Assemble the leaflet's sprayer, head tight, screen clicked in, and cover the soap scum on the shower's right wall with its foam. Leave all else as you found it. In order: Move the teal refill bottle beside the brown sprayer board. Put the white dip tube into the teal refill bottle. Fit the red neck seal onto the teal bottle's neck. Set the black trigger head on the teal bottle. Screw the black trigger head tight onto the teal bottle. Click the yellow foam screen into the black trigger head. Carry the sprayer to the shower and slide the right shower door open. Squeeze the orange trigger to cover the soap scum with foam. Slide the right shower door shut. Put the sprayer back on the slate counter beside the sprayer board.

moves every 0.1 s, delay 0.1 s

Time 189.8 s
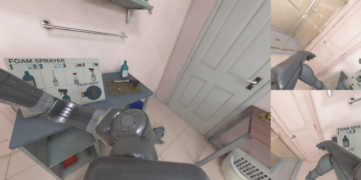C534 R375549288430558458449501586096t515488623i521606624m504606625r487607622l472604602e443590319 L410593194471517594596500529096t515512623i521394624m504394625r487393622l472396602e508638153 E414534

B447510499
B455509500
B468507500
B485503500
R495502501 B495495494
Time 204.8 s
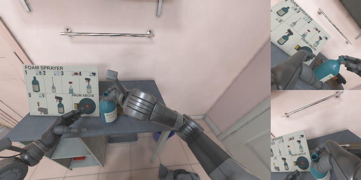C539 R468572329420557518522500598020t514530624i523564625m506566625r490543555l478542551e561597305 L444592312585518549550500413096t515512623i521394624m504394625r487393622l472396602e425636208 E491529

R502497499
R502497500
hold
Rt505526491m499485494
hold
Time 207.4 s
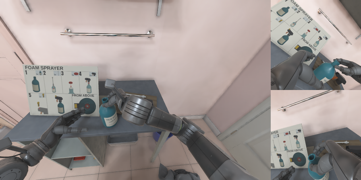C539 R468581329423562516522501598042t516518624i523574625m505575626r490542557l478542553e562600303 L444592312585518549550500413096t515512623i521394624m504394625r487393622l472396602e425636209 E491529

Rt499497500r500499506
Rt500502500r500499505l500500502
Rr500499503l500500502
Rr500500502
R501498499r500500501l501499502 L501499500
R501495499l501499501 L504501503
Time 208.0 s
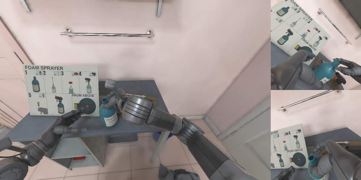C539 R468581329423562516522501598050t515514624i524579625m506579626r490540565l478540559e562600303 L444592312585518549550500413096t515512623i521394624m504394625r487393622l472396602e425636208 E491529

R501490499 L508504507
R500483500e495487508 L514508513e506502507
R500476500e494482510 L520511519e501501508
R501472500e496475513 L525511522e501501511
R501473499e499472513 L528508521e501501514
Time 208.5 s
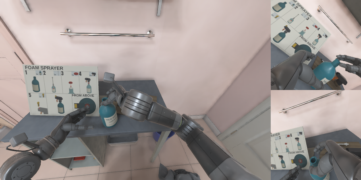C539 R468575329423562517522501598050t515514624i524579625m506579626r490540566l479539560e560596306 L449595317585517549550500413096t515512623i521394624m504394625r487393622l472396602e427637211 E491529

R501479499e500478510 L529504518e503501516
R501486499 L528501516e501500516
R501493499 L526499514e500500516
L525499513e501500516
L520499510e502500513
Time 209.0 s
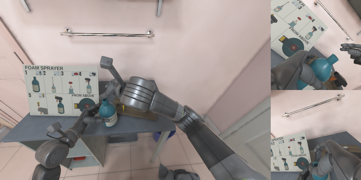C539 R468566329423562516522501598050t515514624i524579625m506579626r490540566l479539560e559587310 L463598327585517549550500413096t515512623i521394624m504394625r487393622l472396602e427637219 E491529

L513498506e501500509
L507498502e500500505
hold
hold
hold
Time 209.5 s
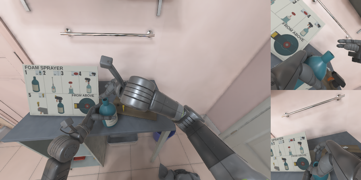C539 R468566329423562516522501598050t515514624i524579625m506579626r490540566l479539560e559587310 L469598330585517549550500413096t515512623i521394624m504394625r487393622l472396602e428637223 E491529

Li500505501m500505500r500505500l500503502
hold
Li500506501m500505500r500505500l500503502
Li500505500m500505500r500505500l500504502
Li500505500m500505500r500505500
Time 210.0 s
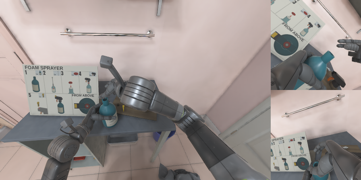C539 R468566329423562516522501598050t515514624i524579625m506579626r490540566l479539560e559587310 L469598330585518549550500413096t515513623i521400625m504399625r488398622l472399604e428637223 E491529

Li500504500m500505500r500505500l500503501
Li500504500m500505500r500505500
Li500505500m500505500r500505500
Li500504500m500505500r500505500l500504502
Li500504500m500505500r500505500l501509504
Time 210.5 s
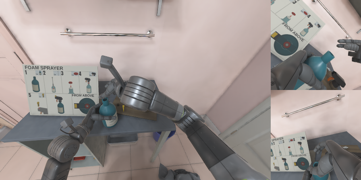C539 R468566329423562516522501598050t515514624i524579625m506579626r490540566l479539560e559587310 L469598330585518549550500413090t515513623i521408625m504407625r488407622l472403606e428637223 E491529

Li500505500m500505500r500505500l501513503
Lm500505500r499500500l501509501
Li500505500m500505500r500499500l500499500
Li500505500m500505500l500498500
Lt500496501i501500500m499500500l500502500
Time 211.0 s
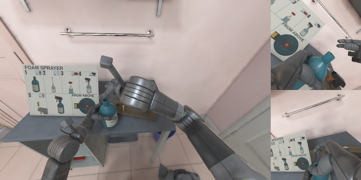C539 R468566329423562516522501598050t515514624i524579625m506579626r490540566l479539560e559587310 L469598330585518549550500413086t515515622i521414625m504414625r487410622l472412609e428637223 E491529

L500499500t500479505i500507500m500504499r500502500l500502501
Lt501462505i499516498m500508498r500505500l500502501
Lt502451502i499523496m501513497r500506500l500504501
Lt501456501i499524496m500515497r500507500l501505501
Lt499459500
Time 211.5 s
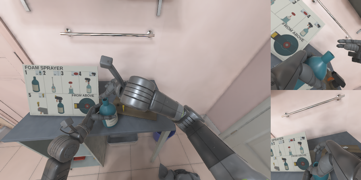C539 R468566329423562516522501598050t515514624i524579625m506579626r490540566l479539560e559587310 L469597330585518549550500413074t517504625i521417625m504415625r487412622l472412609e428637223 E491529

Lr501507500l501504501
Lt497461500
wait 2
Rt500499501i500502501
Rt500494502i498508502m499489495 Lt496462500
Rt500485501i495517501m499474480
Rt500479499i494521498m500468462
Rt500481498i494516497m501479458 Lt495462500m501514498l502504501
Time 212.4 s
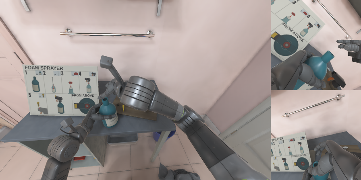C539 R468566329423562516522501598055t515507626i521589627m505565618r490540566l479539560e559587310 L469597330585518549550500413071t517503625i521417625m504416625r488413622l472412609e428637223 E491529

hold
Ri498503499
Rm500500496
Rt500499500
hold
hold
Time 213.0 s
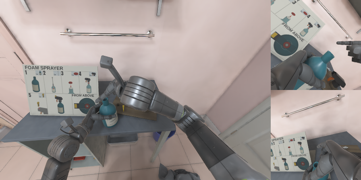C539 R468566329423562516522501598072t515488623i515605624m506544574r490540566l479539560e559587310 L469597330585518549550500413071t516503625i521417625m504416625r488413622l473412609e428637223 E491529

Lt495463500i500523497r500506500l501504501
R502500500t500510501i500496501
R506502503t500516502i500490502 L500500499500498500500e500500499
R513505509500500499500t500515501i500488501 L500499499500495500500e502500498
R522509516t500512500i500487500 L500498499500493500500e506501497
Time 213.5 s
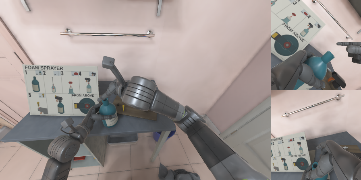C539 R470567330423562516522501598056t515500625i515597626m506544574r490540566l479539560e560587310 L469597330584518551552501414071t515503625i521417625m504416625r488413622l473412609e428637223 E491529

R530514522500499499500t500511500i500489500 L501498499500491500500e512502496
R537518527500499499500t500512500i500488500 L502498499500489500500e517503496
R540519529500499498500t500512500i500488500 L502497499500487500500e520504496
R542519530t500510500i500488500 L501497499500487500500e522503497
R541519530500499498500t500508500i500488500 L500497498500487500500e522503497
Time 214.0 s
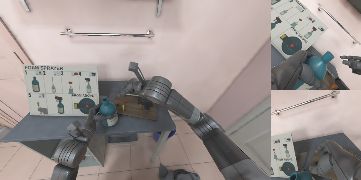C539 R487575343425564515520501598028t515518625i515577626m506544574r490540566l479539560e578592304 L468597331573519566567501426071t514502625i521417625m504416626r487413622l472411609e434638221 E491529

R541519530t500508500i500495500 L500497498500487500500t497464500e521502497
R541519530500500498500t500503500i499494500 L500497498500487500500e521501498
R541519530500500498500i499499500 L500498499500488500500e520500499
R541520531t501506498i501491498l500500499 L500499499500488500500t499465501e518500500
R541521531500499499500t500502500i500498500l500501500 L500500499500487500500e516500501
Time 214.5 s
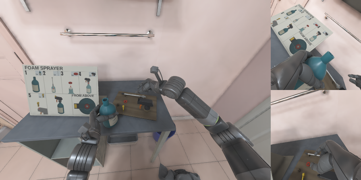C539 R508586360426566514519501598016t515525625i515568626m506544574r490540566l479539560e597594294 L468597331556519581582500443071t513502625i521417625m504416626r487413622l472411609e445639219 E491529

R538520529500499498500t500504499i500495499l500500499 L500500499500487501500e515500501
R534523528t500509498i501491498m500500497r500500497l500500498 L500501499500487501500e513499502
R525527524t500499500i500502500m500499500r500500501l500500501 L500502499500488500500e510499504
R512532516501500499500m500500501r500500501l500500501 L499503499500489500500t499465501e505500506
R501530508m500500502 L499503500500491500500e501500507
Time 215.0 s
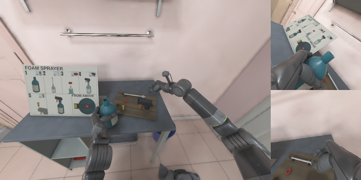C539 R525599375427568513518501598006t515531623i516562624m506543573r490540565l478539559e605594288 L467598331537518591593501463072t515504625i521417625m504416626r487413622l472411609e451639220 E491529

R496522503500500499500 L499504500499493500500e498500506
R495512501 L498503500499496500500e497500504
L498503500e498500501
Le499500499
hold
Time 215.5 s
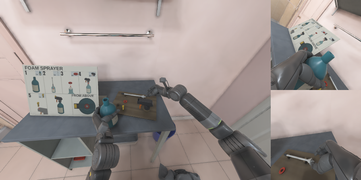C539 R524608376428568513518500598012t515528624i515566625m506544574r490540566l478539560e603597287 L467598332529518594596501471072t516504625i522417625m504416626r488413622l473412609e451639223 E491529

hold
hold
hold
R498499500
R497499500
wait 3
R498502499
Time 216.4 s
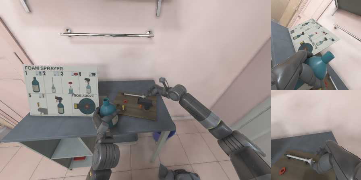C539 R523608376428568513518500598012t515528624i515566625m506544574r490540566l478539560e602597288 L467598332529519594596501471072t516504625i522417625m504416626r488413622l473412609e451639223 E491529

R497507500
R495512500
R494514500
R494514500
R495511500
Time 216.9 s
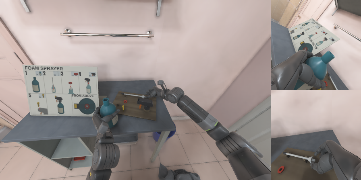C539 R522614376428568513518500598012t515528624i515566625m506544574r490540566l478539560e601600287 L467598332529519594596501471072t516504625i522417625m504416626r488413622l473412609e451639223 E491529

hold
R499501499
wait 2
Rt500502500i500499500
Rt500504500i500497500
Rt500504500i500496500
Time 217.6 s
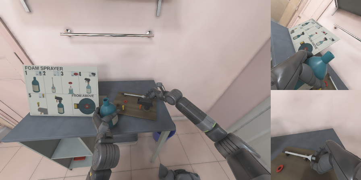C539 R521616376428568513518500598012t515528624i515566625m506544574r490540566l478539560e600601287 L467598332529519594596501471072t516504625i522417625m504416626r488413622l473412609e451639223 E491529

Rt500504500i500496500
Rt500503500i500496500
Rt499503500i500496500
Rt499503500i500496500
Rt500503500i501496500
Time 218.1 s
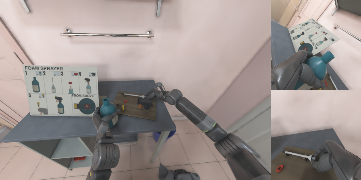C539 R521616376428568513518500598003t515534624i516560625m506544574r490540566l478539560e600601287 L467598332529519594596501471072t516504625i522417625m504416626r488413622l473412609e451639223 E491529

Rt500504500i500496500 Lt497464501i498522497m500512498
Rt500501500i500498500
Rt501505498i501494498m500500498r500500498l501500499
R499499500t501508497i501492496m500500497r500500497l501500497 L498504500
Ri501493497m500500497r500500497
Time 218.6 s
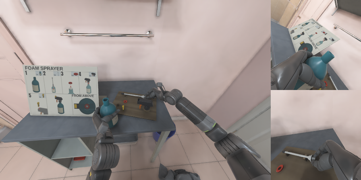C539 R521616376428568513518500598000t515535624i516557626m506544574r490540566l479539559e600601287 L467598332529518594596501471072t516504625i521417625m504416626r488413622l473412609e451639223 E491529

Rt501509497i502491497m500500497r500500497l501500497
Rt501508498m500500497r500500497
Rt500508498m500500497r500500497l500500498
Rm500500497r500500497l500500498
hold
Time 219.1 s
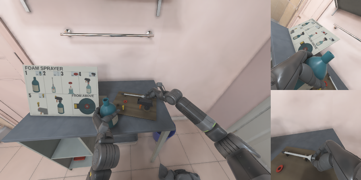C539 R521616377428568513518500598000t515536624i517557625m507544569r490540561l479539555e600601287 L467598332529518594596501471072t516504625i521417625m504416626r488413622l473412609e451639223 E491529

Rt500505499i501493498m500500497r500501498l500501498
R499498499t500503499i500495498l500501499
R499493499t500504499i500495499m500500499r499502500l500501500
R499486500m500500501r499501501l500500501
R498476500501500500500m500500502r500501502
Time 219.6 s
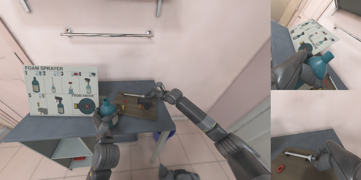C539 R521614376428568513518500598000t515536624i516557626m507544565r490541558l479540553e600601287 L467598332529518594596501471072t516504625i521417625m504416626r488413622l473412609e451639223 E491529

R497468499502498499500
R493461497504495496500
R488458496507492493500
R483458495510489491500
R482462495510488490500
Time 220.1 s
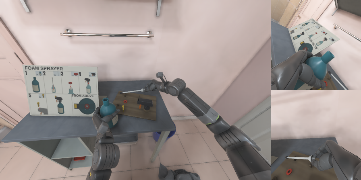C539 R518597375432572513509492599000t515536624i516557626m507544567r490542560l478540554e600595292 L467598332529518594596501471072t516504625i521417625m504416626r488413622l473412609e451639223 E491529

R481463494511487490500e495479516
R481463494511487490500
R482464494511488490500
R481463494511488490500t501505499i501494498 Lt496463501m501512498r501505500
R481464494511487490500
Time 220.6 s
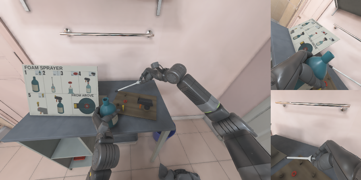C539 R509578372443581514484473595000t515536624i516557626m507544567r490542560l478540554e596584299 L467597331529518594596502471072t516504625i521417625m504416626r488413622l473412610e452639223 E491529

R481464493511487490500t501506498r500500499
R481465492511487489500m500500499
R482467491511488489500
R482468490511488490500
R482469489511488490500i501494498
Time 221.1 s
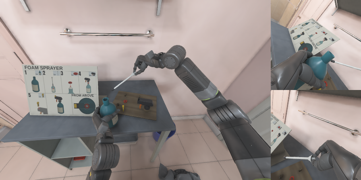C539 R501560369456588519457461581000t515536624i516557626m507544567r490542559l478540554e590573306 L467597331529518594596501471073t516504625i521417625m505416626r488413622l473412609e452639223 E491529

R482471489511487490500m500500499r500500499l500501499
R482472487511487490500t501507498
R482474486511488490500
R482475485511488490500i501493498m500500499
R483476484511487490500
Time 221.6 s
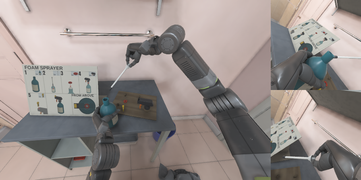C539 R492547363467590528433457561000t515536624i516556626m507544566r490542558l478541553e582562311 L467597331529518594596501471073t516504625i521417625m505416626r488413622l473412609e452639223 E491529

R483477483511487490500r499501499
R483480481511488490500t501508498m500500499e490478502
R483481480511488490500i501493497l500500499e489479502
R484482479511487490500e488481502
R484485479510487489500i501492497r500500499
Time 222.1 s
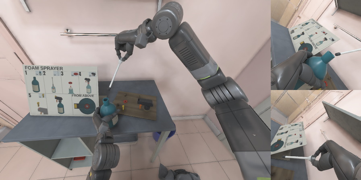C539 R484536354475589539415461534000t515536624i516556625m507544564r489543558l478541552e576552313 L467598332529518594596501471073t516504625i521417625m505416626r488413622l473412609e452639223 E491529

R484485478511488490500m500500499
R484486477511488490500
R484487476511487490500l501501499
R484487476511487489500
R484488476511487490500
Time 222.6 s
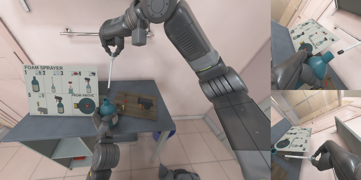C539 R477529343481584551404474507000t515536624i516556625m507544564r490543557l478542551e570543313 L467597331529518594596501471073t516504625i521417625m505416626r488413622l473412609e452639223 E491529

R485488476510488490500
R485489476510488490500
R485489476511488490500
R486495477510488490500
R487501480509489491500
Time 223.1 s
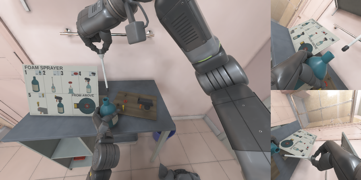C539 R470523332483575563402493482000t515536624i516556625m507544564r490543557l478542551e562535312 L467597331529518594596501471073t516504625i521417625m505416626r488413622l473412609e452639223 E491529

R492508488506493494500
R496511495
R499508499
R500503500
hold
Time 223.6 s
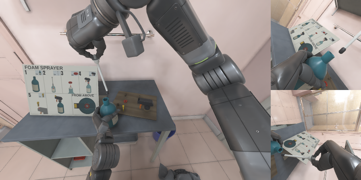C539 R467527327483572567404502473000t515536624i516556625m507544564r490543557l478542551e559534312 L467597331529518594596501471073t516504625i521417625m505416626r488413622l473412609e452639223 E491529

hold
Li500522497r499504500l502504501
hold
Rt502509497m500501499r500501499
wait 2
Ll500504501
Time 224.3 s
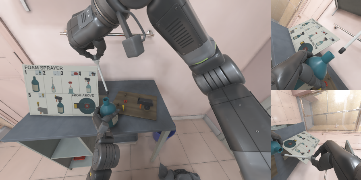C539 R467527327483572567404501474000t515536624i516557625m507545563r490543556l478542551e560534312 L467598332529519594596501471073t516504625i522417625m505416626r488413622l474411609e452639223 E491529

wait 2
R498501497
R497502495
R495503492
R494503490
R495503490
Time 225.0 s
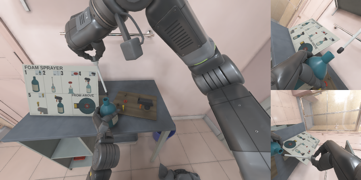C539 R466528326483572567404501474000t515536624i516557625m507545563r490543556l478542551e559534312 L467598332529518594596501471073t516504625i522417625m505416626r488413622l473412609e452639223 E491529

R496502493
hold
hold
hold
R498500498
R497502497
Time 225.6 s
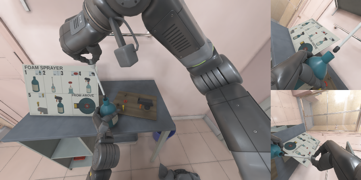C539 R465529323483572567404501474000t515536624i516557625m507545563r490543556l478542551e558534312 L467598332529518594596501471073t516504625i522417625m505416626r488413622l473412609e452639223 E491529

R497504497
R499505498
R499507499
R500509499
R499509499
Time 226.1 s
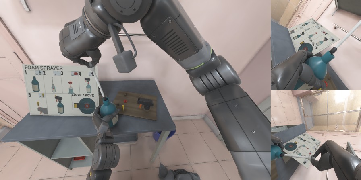C539 R464531322483572567404501474000t515536624i516557625m507545563r490543556l478542551e558536313 L467598332529518594596501471073t516504625i522417625m505416626r488413622l473412609e452639223 E491529

R499507500
hold
hold
R500499499 Lr501505500l501504501
hold
R500500499
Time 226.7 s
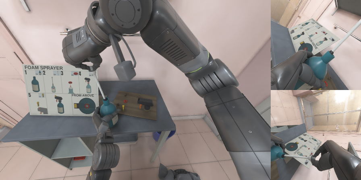C539 R464534322483572567404501474000t515536624i516557625m507545563r490543556l478542551e559538313 L467598332529518594596501471073t516504625i522417625m505416626r488413622l473412609e452639223 E491529

R500504501499500500500
R501510504498500501500
R503521508495500502500e511517503
R505532511493500503500t501508498
R506542511494500503500
